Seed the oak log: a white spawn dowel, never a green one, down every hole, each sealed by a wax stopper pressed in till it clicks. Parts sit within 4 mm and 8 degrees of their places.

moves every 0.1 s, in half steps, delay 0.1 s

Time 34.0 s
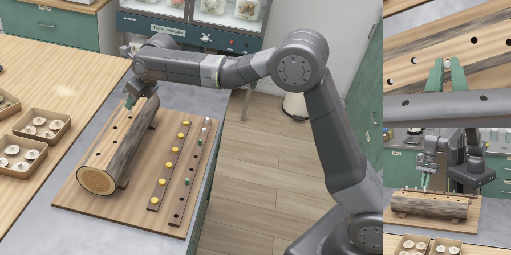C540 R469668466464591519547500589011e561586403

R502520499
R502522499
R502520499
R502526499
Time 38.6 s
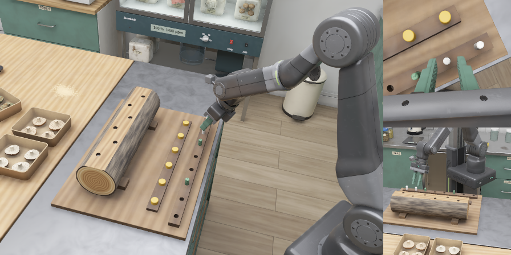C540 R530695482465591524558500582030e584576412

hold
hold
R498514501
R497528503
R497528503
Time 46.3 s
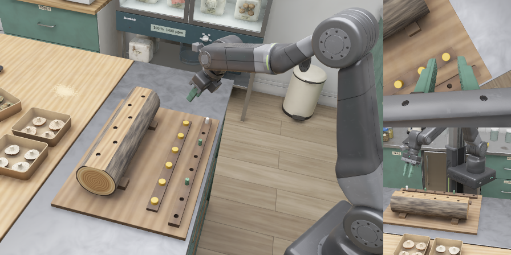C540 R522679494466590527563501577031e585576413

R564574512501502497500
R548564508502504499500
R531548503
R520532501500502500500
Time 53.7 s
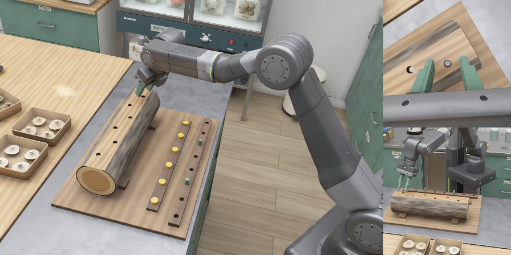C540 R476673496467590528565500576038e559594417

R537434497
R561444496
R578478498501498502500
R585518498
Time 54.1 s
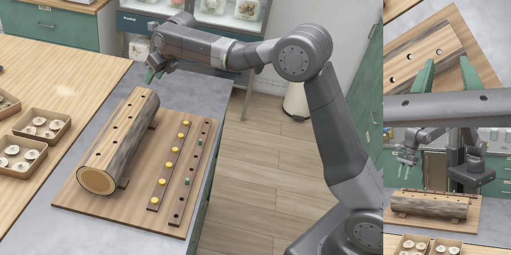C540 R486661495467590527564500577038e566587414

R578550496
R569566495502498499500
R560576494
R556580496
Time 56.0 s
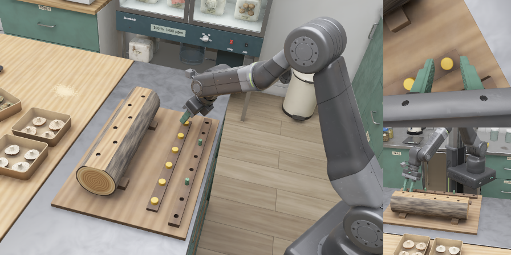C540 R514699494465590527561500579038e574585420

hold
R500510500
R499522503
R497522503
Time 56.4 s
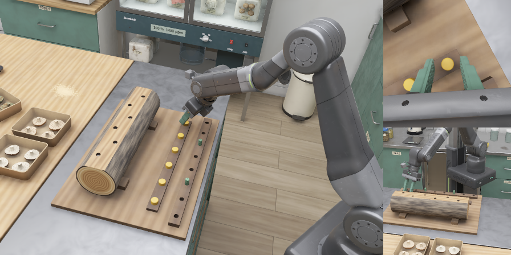C540 R514700494465590527561500579038e573585420

R498514501
hold
hold
R501498497500500500462
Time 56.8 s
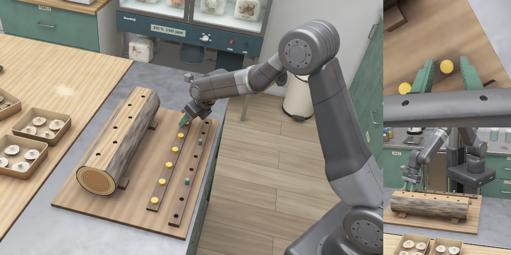C540 R513703495465590527561500579038e572587422

hold
hold
hold
hold
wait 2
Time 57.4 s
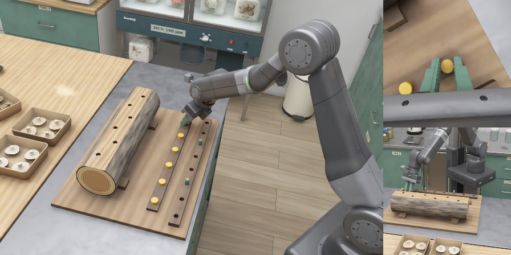C540 R513703495465590527561500579019e572587422

R501490497
R499476498
R496458500
R491442499
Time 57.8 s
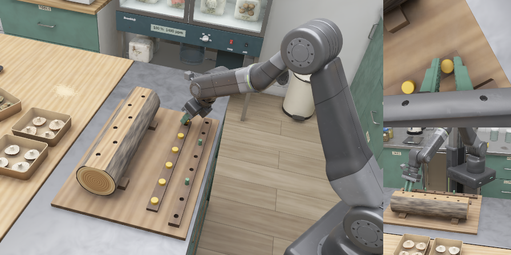C540 R513700495465590527561500579019e572586421

R478428498
R463422499
R449422500
R440430499
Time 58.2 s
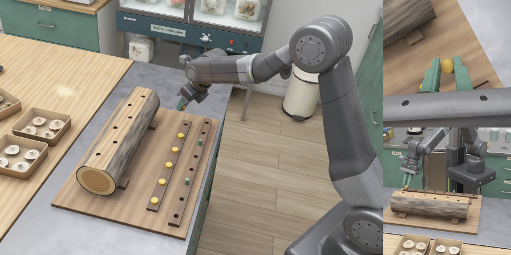C540 R507685495465590527561500579019e575583417

R430438501
R423450501
R417464502
R416476500
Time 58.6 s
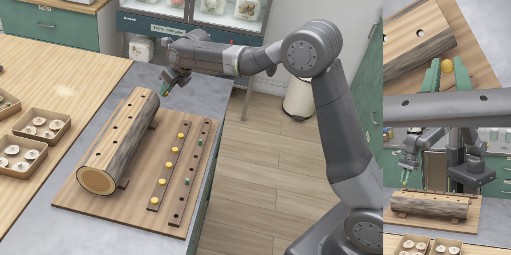C540 R489672496466590527561500579019e568586415

R427492500
R444502500
R466506500
R483506500
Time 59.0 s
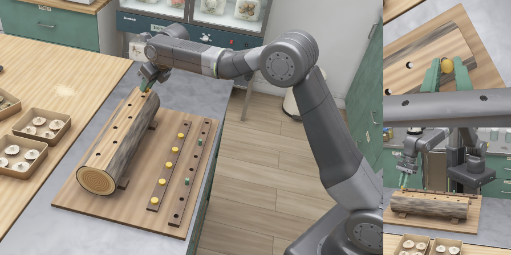C540 R477672496466590527561500579019e561592417

hold
R499500498
hold
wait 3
R504500499
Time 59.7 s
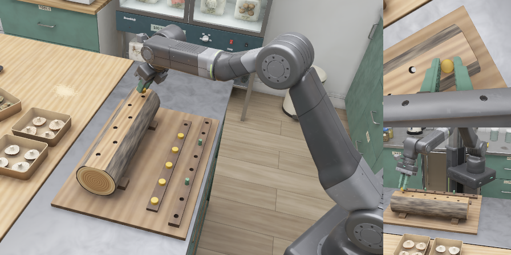C540 R475672496465590527561500579019e559594417

hold
hold
hold
R502506499
R501514497
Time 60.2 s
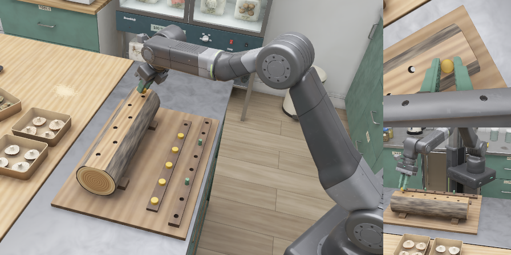C540 R476673496465590527561500579019e559594417

R501518497
R499518498
R502522499
R502524499
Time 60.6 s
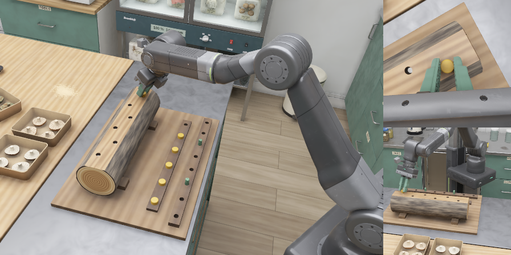C540 R476677496465590527561500579019e559595418

R502530499
R502538499
R502538499
hold
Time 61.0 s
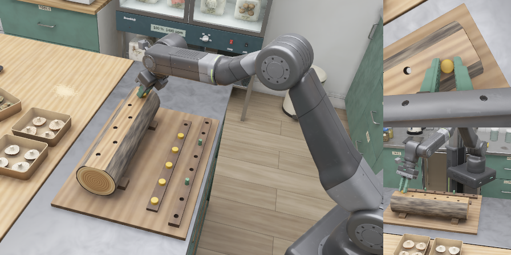C540 R476678496463589528561500579020e558595418

hold
R502520499
R502506499
R502500499
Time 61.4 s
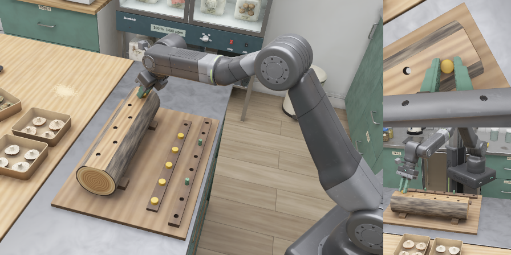C540 R476678496464589527561500579019e558595418

R502494499
R502492499
hold
hold
R502492499502500499515
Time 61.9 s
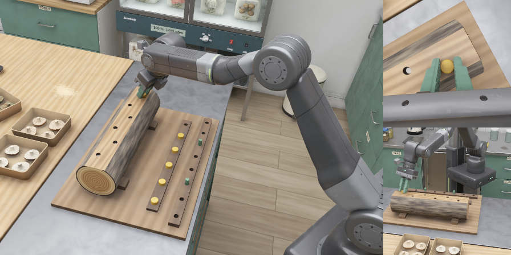C540 R476678496465590526561500579019e558595418

hold
R502492499501500502500
hold
hold
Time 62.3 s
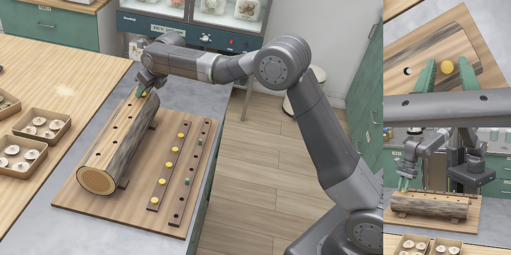C540 R476677496465590527561500579034e559595418

hold
R501494497500500500504
R503480497
R505460496
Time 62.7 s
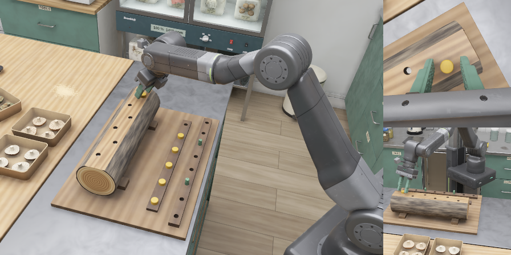C540 R476676496465590527561500579038e559594417

R509442495500498500500
R523430487499496498500
R542426475
R562452466500496500500
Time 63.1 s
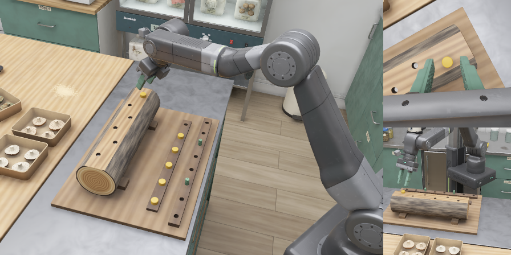C540 R478665495465590526560500580038e562590415

R574496459500496500500
R576538458500496500500
R569562461
R559576465499496498500
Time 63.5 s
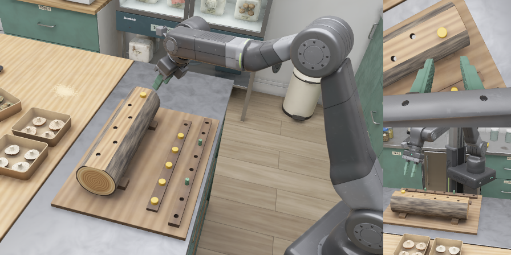C540 R492663487464590525558500581038e574580409

R552584467499496498500
R545586472500496500500
R542588475500496500500
R535584480
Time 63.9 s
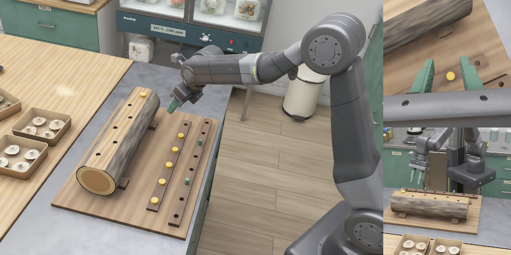C540 R503681480464590524556500583038e577578408

R526570484499498498500
R517552489
R511532494500498500500
R507518495
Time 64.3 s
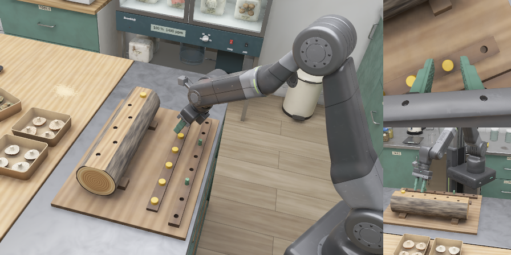C540 R509696477464590523554500584038e574580410

hold
hold
hold
hold
R496510501
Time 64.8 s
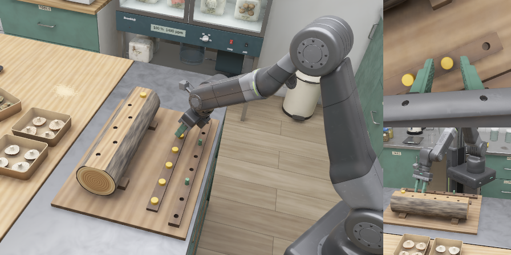C540 R510699477464590523554500584038e573581411

R494522502
R496522500
R499514498
R501506497
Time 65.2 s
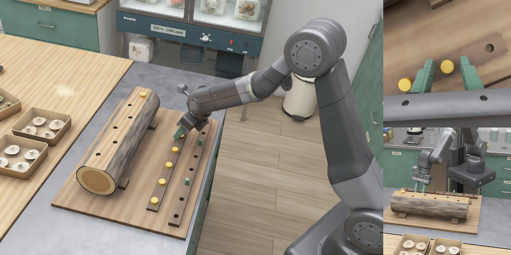C540 R509703477464590523554500584038e571583413

hold
R500498500500500500462
hold
hold
R501498497
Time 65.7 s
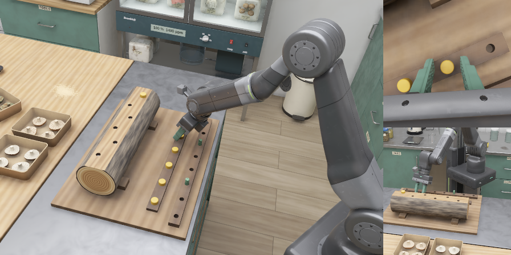C540 R509703477464590523554500584038e571583413

hold
hold
hold
R501490497
R501476497
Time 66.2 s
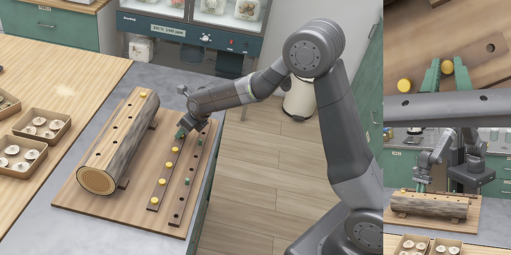C540 R509703477464590523554500584019e571583413

R496456500
R487440501
R473426502
R455418504
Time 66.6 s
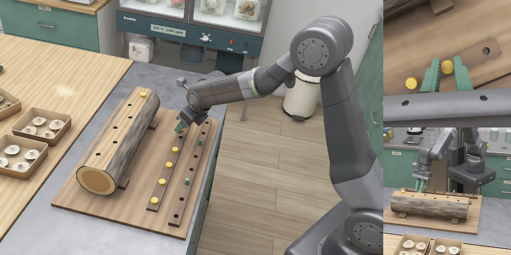C540 R507695477464590523554500584019e574580410

R438420506
R428430508
R420442509
R414452509
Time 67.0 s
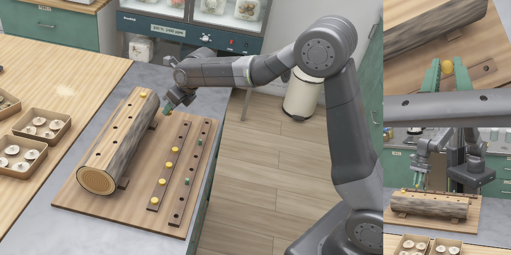C540 R495679479464590523554500584019e573580407

R410466511
R410478511
R424494508
R440504506
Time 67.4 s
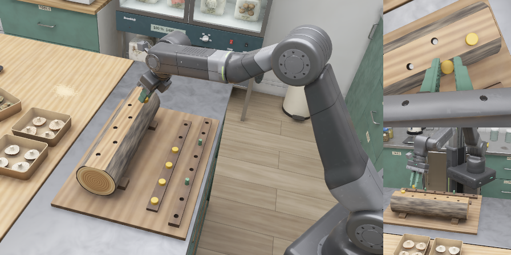C540 R476671481464591523554500584019e563587410

R463506503
R482506503
R494502500
hold
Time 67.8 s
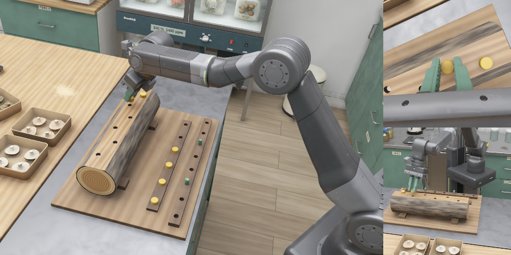C540 R466672483464590523554500584019e556594412

hold
hold
R503508501
R503516501
R502520499
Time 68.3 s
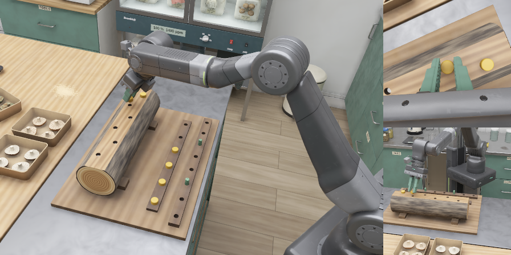C540 R466673483464590523554500584019e556594412

R502518499
R502520499
R502524499
R504530499
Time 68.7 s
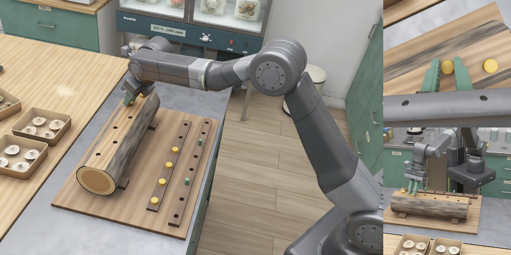C540 R466677483463590523554500584019e555595412

R504538499
R504538499
hold
hold
